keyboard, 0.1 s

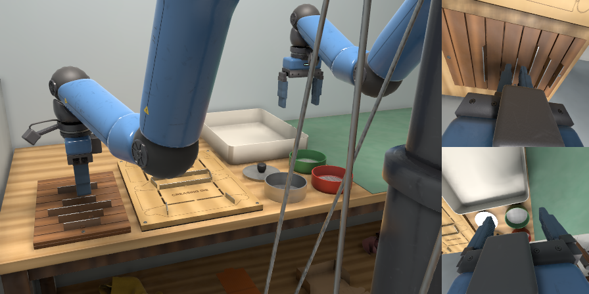R 223 294 1155, 0 100 0, 95 0 33, 94. L -293 405 826, 1 100 1, 35 0 -94, 18. Base. Camera 446, 0 35 94, 100 -1 0

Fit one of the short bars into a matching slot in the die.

L> a2 f1 s1
